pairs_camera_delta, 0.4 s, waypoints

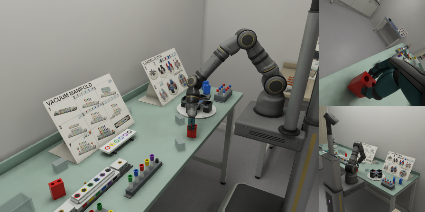R 161 101 1319, 1 90 43, -26 42 -87, 23, tips 12 20 105, 20 55 106, 6 56 105. Base. Camera 1523, -1 -90 -43

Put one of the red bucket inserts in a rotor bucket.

position x=+1 y=-32 z=-2 rotation rx=+0.0 ry=+0.4 rz=+0.2 grip=-15 thumb thumb_x=+1 thumb_y=+11 thumb_z=-2 index index_x=-1 index_y=-6 index_z=-1 middle middle_x=+0 middle_y=-5 middle_z=-2 | base forward=+0 left=+0 turn_left=+0.0
